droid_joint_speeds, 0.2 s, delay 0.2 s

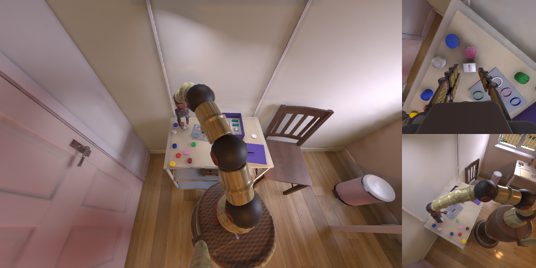R joints -2 43 26 64 0 47 -12, 744 23 74, 0 -1 -100, 25 -97 1, 51. Torso joints 230. Base. Camera 47 165 950, 52 -22 -83, -38 -92 0

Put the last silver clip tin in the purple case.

[0.00, 0.01, 0.00, 0.00, 0.00, -0.01, 0.00, 0.62, 0.000, 0.000, 0.000, 0.00]
